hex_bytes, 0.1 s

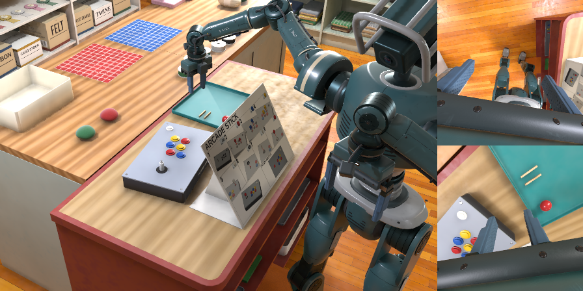R -58 938 1598, 0 100 1, 77 -1 64, 44. L 291 688 739, 0 100 0, -65 0 76, 110. Base. Camera 1114, 1 60 80, 100 -2 0

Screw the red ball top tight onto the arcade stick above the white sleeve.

77B8E287A7FF7E77E6996800800800800800800000800800800
